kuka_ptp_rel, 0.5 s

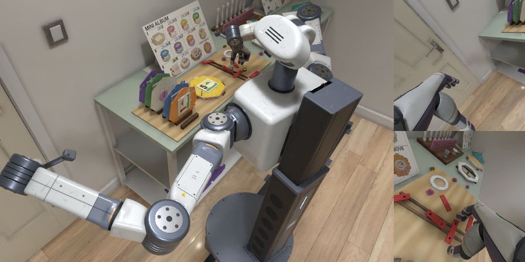R joints 109 45 -118 104 75 -95 132, 544 -298 78, -2 8 -100, 25 -96 -9, 69, tips 15 5 124, 24 89 126, 7 89 125, -10 41 66, -22 39 60. L joints 84 124 -68 86 114 -78 -37, 229 703 223, 0 0 -100, -100 0 0, 96, tips 15 12 123, 21 -106 124, 4 -106 125, -13 -107 122, -28 -104 102. Torso joints 576. Base. Camera -374 631 925, 55 -41 -72, -58 -81 1

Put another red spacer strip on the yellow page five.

R: PTP_REL {A1 1.41, A2 -0.22, A3 -2.69, A4 1.73, A5 -2.23, A6 -1.44, A7 1.51}
L: PTP_REL {A1 -0.05, A2 -0.04, A3 0.14, A4 -0.10, A5 0.02, A6 -0.11, A7 -0.01}
SET_torso({t1 -0.9})
